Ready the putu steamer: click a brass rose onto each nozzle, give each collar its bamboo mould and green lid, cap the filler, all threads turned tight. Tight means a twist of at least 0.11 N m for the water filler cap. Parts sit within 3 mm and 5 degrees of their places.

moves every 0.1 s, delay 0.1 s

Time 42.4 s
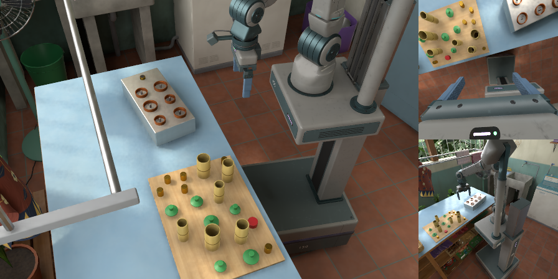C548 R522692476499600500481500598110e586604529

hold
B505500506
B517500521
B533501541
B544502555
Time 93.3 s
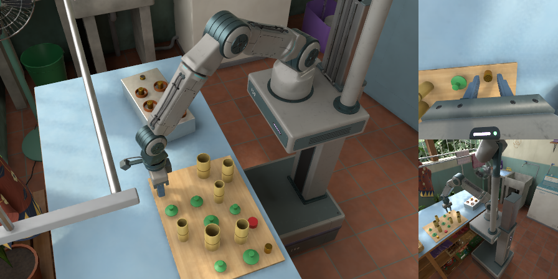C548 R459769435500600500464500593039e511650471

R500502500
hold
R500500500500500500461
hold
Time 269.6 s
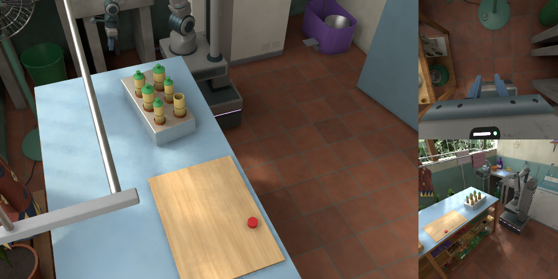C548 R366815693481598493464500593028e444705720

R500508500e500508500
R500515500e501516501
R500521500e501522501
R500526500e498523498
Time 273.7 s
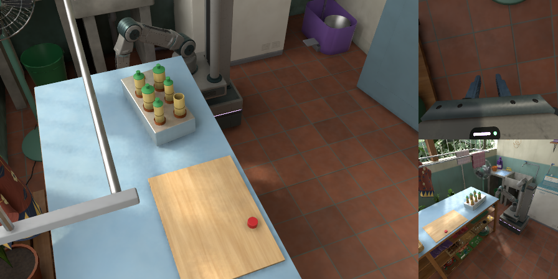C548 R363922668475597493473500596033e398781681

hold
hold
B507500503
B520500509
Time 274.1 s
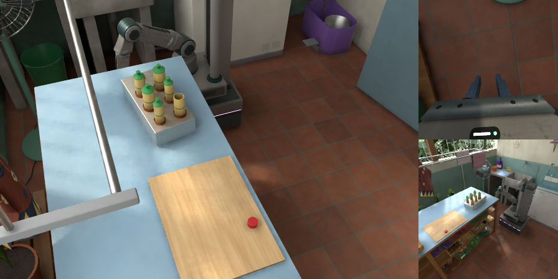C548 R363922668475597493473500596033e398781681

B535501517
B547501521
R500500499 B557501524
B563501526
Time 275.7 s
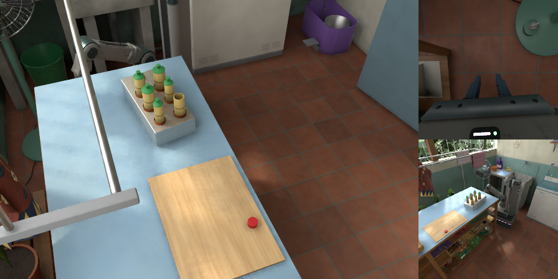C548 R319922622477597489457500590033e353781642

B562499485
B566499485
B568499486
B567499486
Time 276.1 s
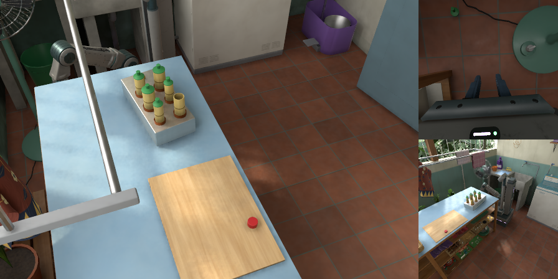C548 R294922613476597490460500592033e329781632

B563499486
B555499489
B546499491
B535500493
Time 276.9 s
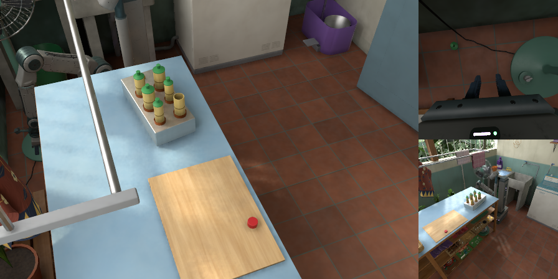C548 R260922604476597491465500594033e294781620

hold
hold
R499506490500500500503 B500500500
R498513478
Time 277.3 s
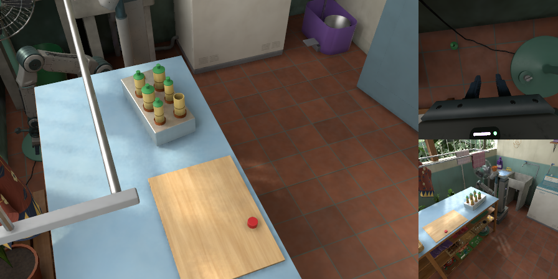C548 R261922604476597491465500594033e294781620

R497520465500500499500
R496524457500500499500
R496527452501500499500
R495527452501500499500
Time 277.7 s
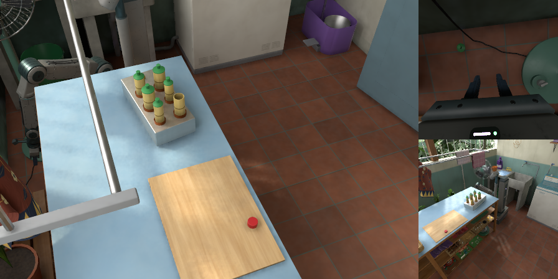C548 R259931589477597491465500594036e297789610

R495527452500500499500
R494528454500500499500
R493531455500499499500
R491533457500499499500
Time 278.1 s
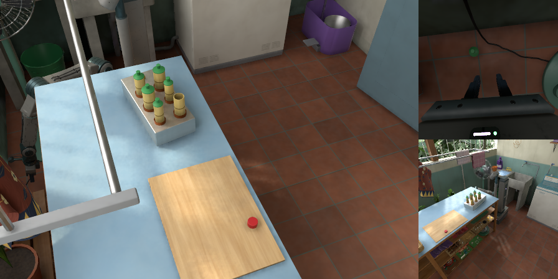C548 R257942569479597492465500594036e305805595

R488538464
R485540472500500499500
R485537484
R500500498
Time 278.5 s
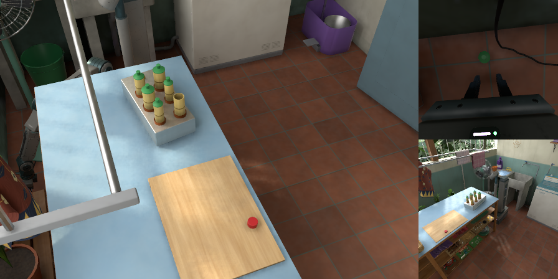C548 R254952558479598493465499594036e308823589

hold
R500501500500500500500
hold
hold
hold
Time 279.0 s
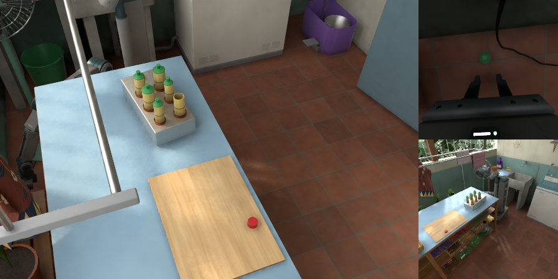C548 R254953558480598493465500594036e307823589

R501501500500500499500
R502503499
R504507499501499498500e493505503
R506510500502498497500e489507505
R505512500502498496500e485508508
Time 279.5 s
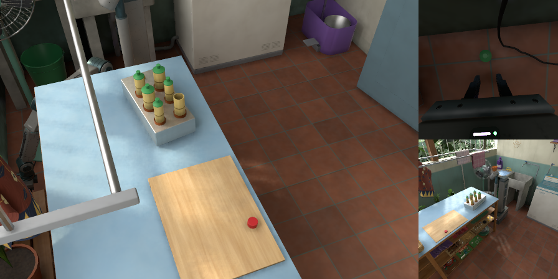C548 R256955557482598494464499593036e306824590

R505512498502498496500e483510509
R503512498501499497500e481510511
R500511497501499497500e480512512
R497510496e481513512
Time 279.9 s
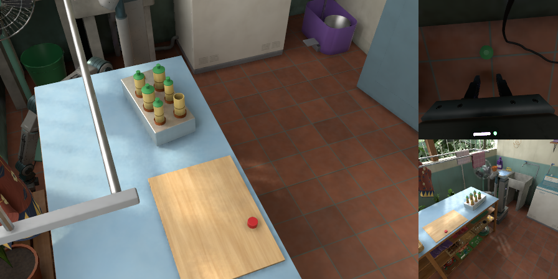C548 R257960557487599496462499592036e300828593

R492508494500499500500e480513514
R489507494499500501500
R485503494499501502500e480512515
R484501493498501503500e480509516
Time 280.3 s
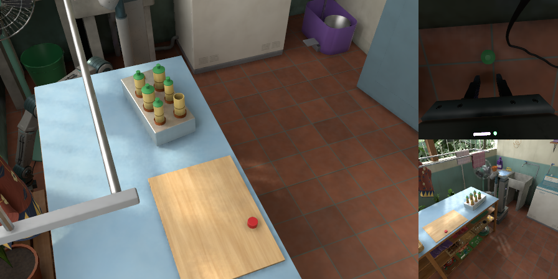C548 R254963555487599496461499592036e292833598

R481499494498502504500e482508515
R484499495498501503500e488508511
R486498496498501503500e491505509
R490499497498501502500e493502506
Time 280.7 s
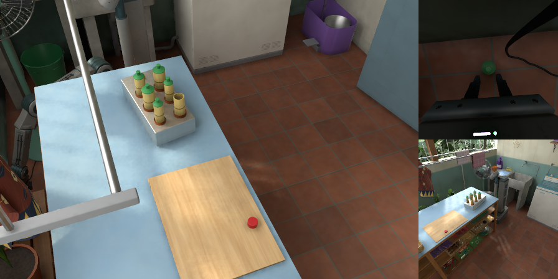C548 R247963552483598493463500593036e286837604

R495499499e496503503
hold
hold
hold
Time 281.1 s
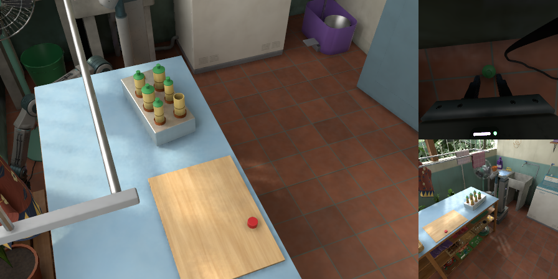C548 R245963552481598493464500593036e284838605

R500500500500500500500
hold
R499502500499500500497
R496508499
R494515499
R495520500
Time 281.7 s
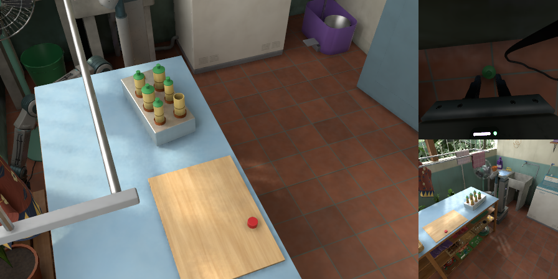C548 R244964552480598493464500593033e284840605

R497519500
R498517500
R499512501499500500467
R500506501
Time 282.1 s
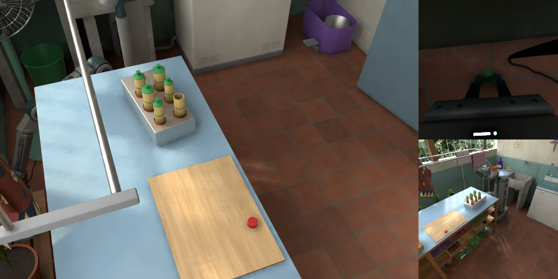C548 R243971551480598493464499593033e285849606

R500503501
hold
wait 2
R501490502
R502477504
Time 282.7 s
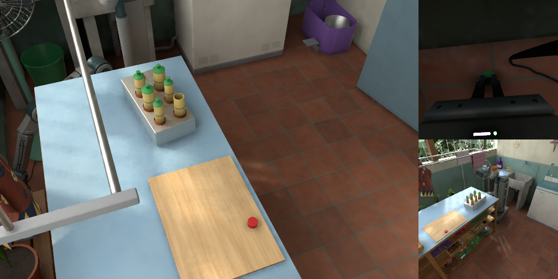C548 R243972551480598493464499593015e285850606

R502459508
R503449515
R504447527
R504449540
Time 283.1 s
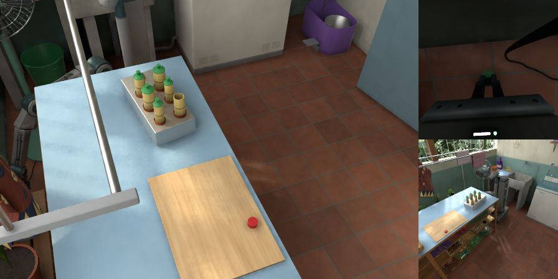C548 R246960552480598493463499593015e285834604

R500499499499500500500 B500500500
R501499499
hold
hold
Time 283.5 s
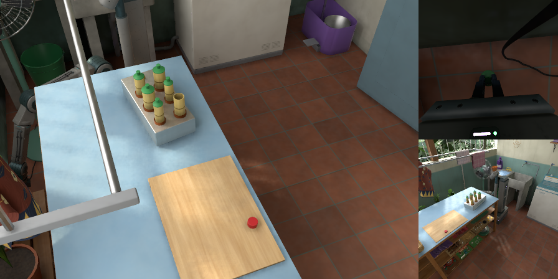C548 R247956553479598493464499593015e286830604

R500499500
R501499500
R506500498500500499500
R512500495
R521501497500500499500
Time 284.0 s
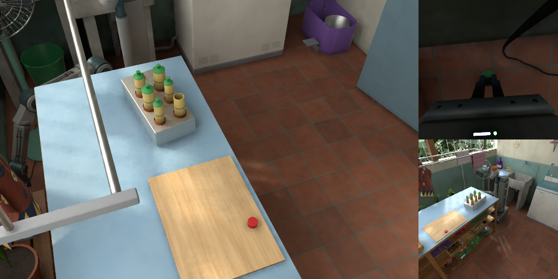C548 R248956552480598493464500593015e286829604

R527502503501500498500
R530503509
R529503513501500498500
R527501517501500498500
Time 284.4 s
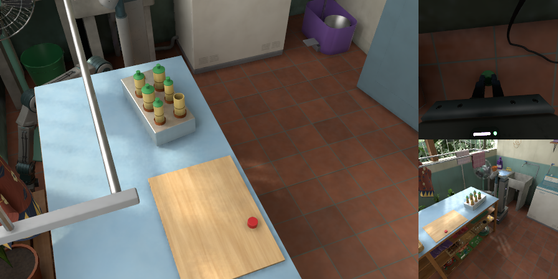C548 R259957554482598493463500593015e290826600

R525500520501500497500
R521499524501500497500
R516497527501500498500
R509495530501500498500
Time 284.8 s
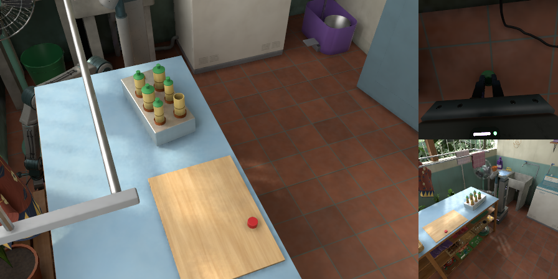C548 R269957563486599494463500593015e294820598

R504493530501500497500
R500490531
R500487529501500498500
R499484528501500498500
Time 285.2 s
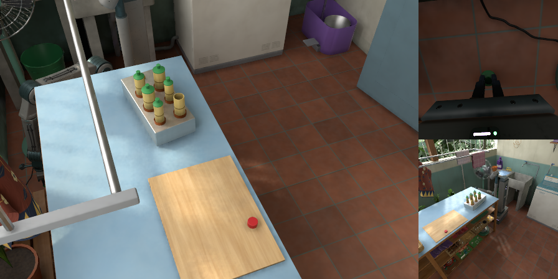C548 R270954575489599495464500593015e293814601

R498483527501500497500
R498481526501500497500
R498480524
R498478523501500498500
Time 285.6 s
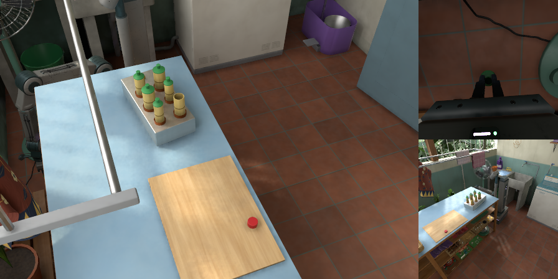C548 R269947586492600497464500593015e288805607

R498478523501500497500
R497477523501500497500
R498477521501500498500
R498476521501500498500e491479529
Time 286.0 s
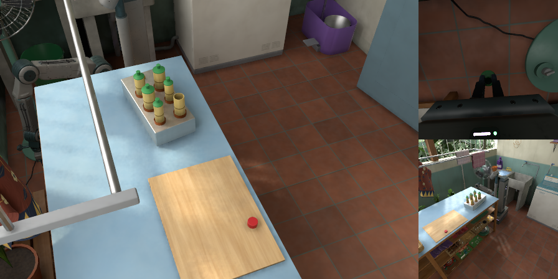C548 R268937595495600498464500593015e284796617

R498477521501500497500
R497480519
R498484514
R499491509501500499500
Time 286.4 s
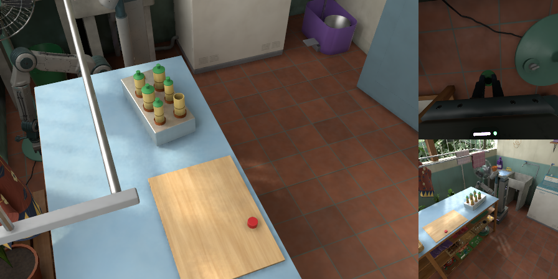C548 R267929603498600499464500593015e281788628

hold
hold
R500500500
hold
B495500501
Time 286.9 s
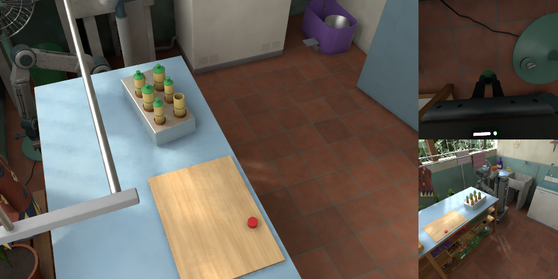C548 R267927605499600500464500593015e280786631

B485500503
B471500506
B458500509
B447499512
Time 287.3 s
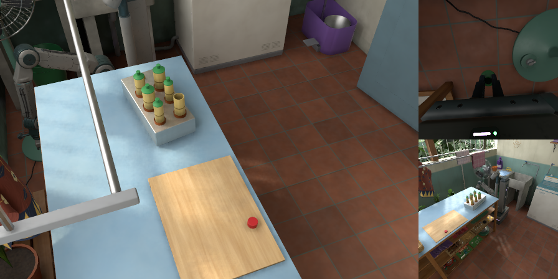C548 R273927607499600500463500593015e286786633

B439499513
B434499514
B432499512
B433499513
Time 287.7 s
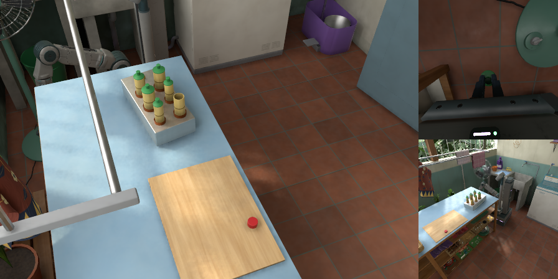C548 R297927614499600500460500592015e309786641

B437499512
B444499511
B453500509
B464500507
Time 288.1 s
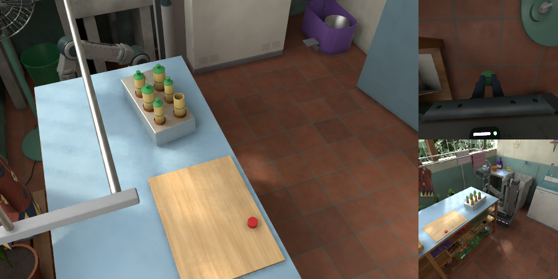C548 R322927623499600499456500590015e333786651

R500500500 B477500504
B489500503
B491500497
B482500490
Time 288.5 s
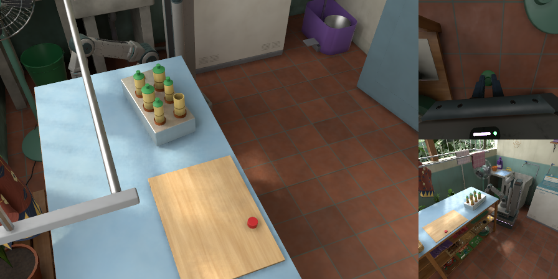C548 R333927628499600499455500589015e344786655

B466500482
B452501475
B443502470
B437502467
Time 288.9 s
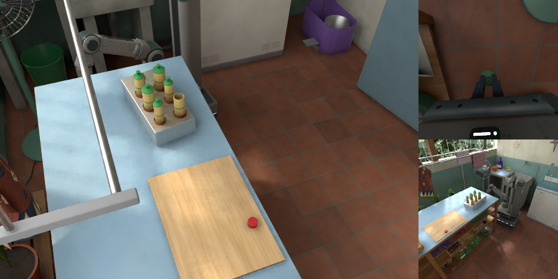C548 R340927637499600500459500591015e352786664

B434502468
B435502470
R500500501 B441502471
B449501475
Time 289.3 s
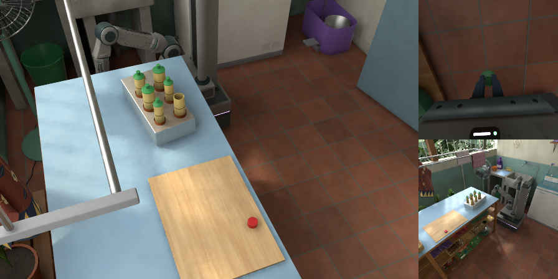C548 R357927658499600500467500595015e371786683

B460501481
R500500499 B473501487
R500500499 B488500493
B496500497
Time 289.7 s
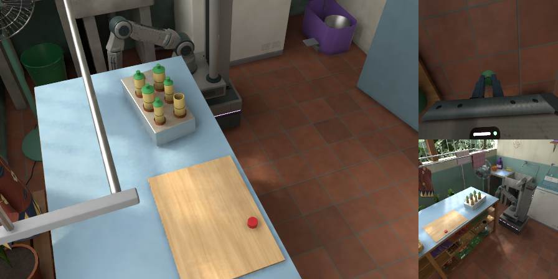C548 R369927671498600500473500596015e385786695

B497500493
B493500484
B489501475
B485501467
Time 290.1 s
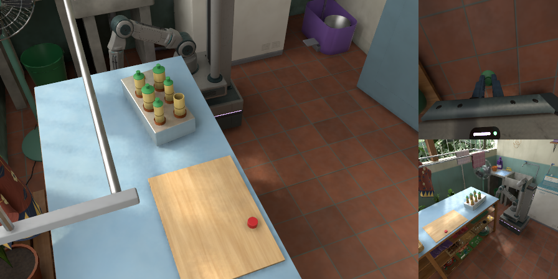C548 R370927673499600500475500597015e386786698

R499500501 B482501461
B479501456
B476501450
B473502444
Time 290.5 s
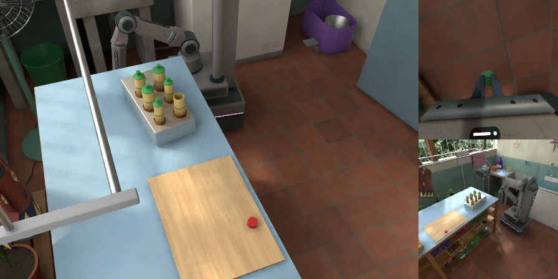C548 R370927687499600500486500599015e389786709

B470502438
R500500501 B468502433
B466502429
B464503424
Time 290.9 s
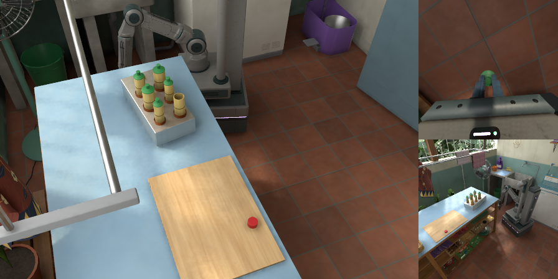C548 R375927709499600500503500600015e397786728

B462503420
B461503417
B460503416
R500499500500501500500 B459504413
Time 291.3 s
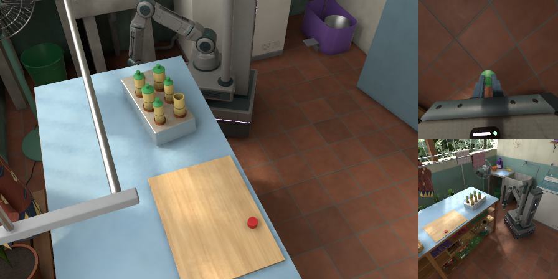C548 R386927735499600500526500597015e412786749

B458504411
R500500501 B458504411
B458504412
B458504413
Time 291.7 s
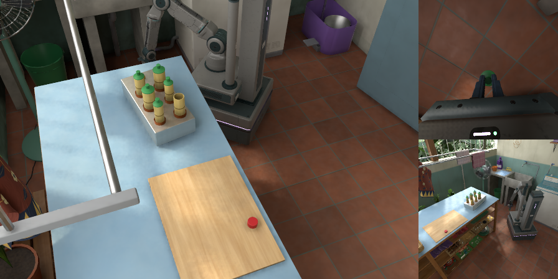C548 R406927761499600501550500587015e435786768

B458504413
B459504415
B461504417
B462503421
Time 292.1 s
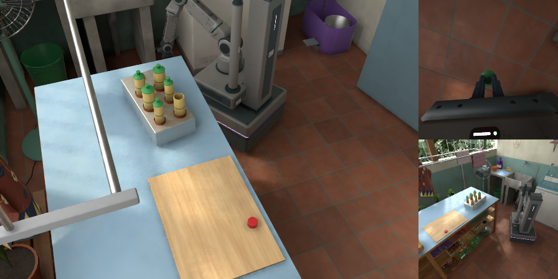C548 R432927781499600501570500571015e461786780

B464503425
B465503429
R500500500 B468503431
B470503437
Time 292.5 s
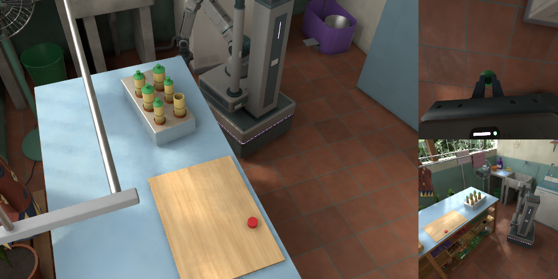C548 R458927793499600501584500554015e486786785

B473502443
B476502450
R499500499 B479502457
B481502462
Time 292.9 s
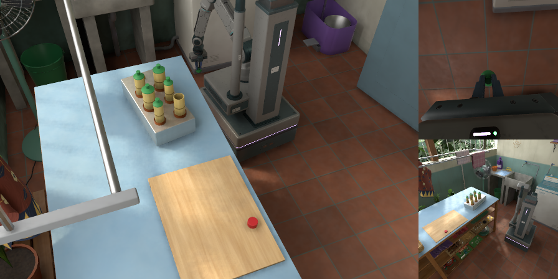C548 R479927798499600501592500539015e506786785

B484502469
B488501476
R500500500500499500500 B492501483
R499500499 B495501489
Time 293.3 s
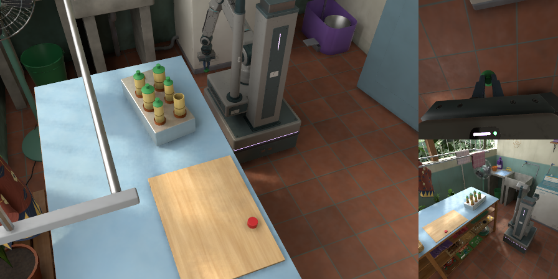C548 R492927798500600501596500529015e517786783

hold
B495501497
B489501498
B479501499
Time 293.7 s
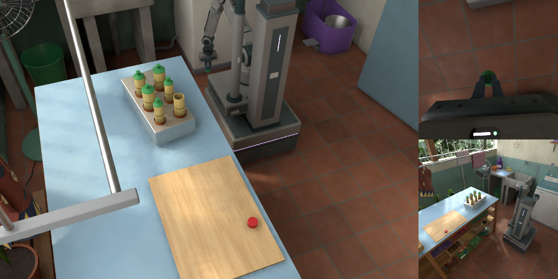C548 R494927798500600501596500529015e519786782

B471501504
B463501508
B457500511
B450499512
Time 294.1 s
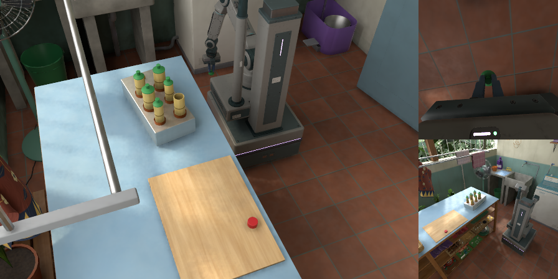C548 R500927789500600501596500526015e525786773

B444499511
B438499509
B433499508
B430498508
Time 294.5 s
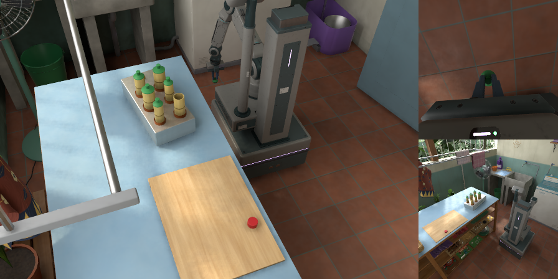C548 R507927767500600501596500527015e531786752

B427498507
B425498505
B424498503
B424498503
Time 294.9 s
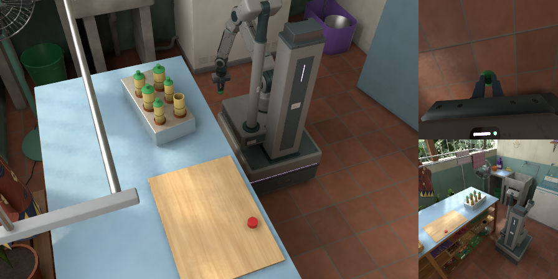C548 R516927739500600501596500528015e541786724

B425498501
B427498499
B430498498
B434498498
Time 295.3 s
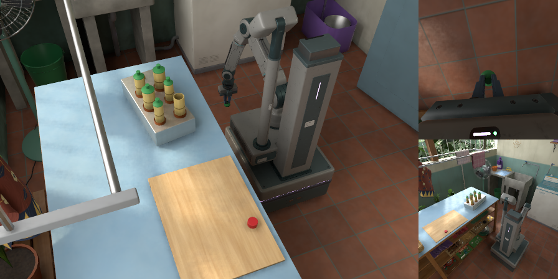C548 R526927709500600501596500529015e551786694

B438499497
B444499496
B450499496
B456499498
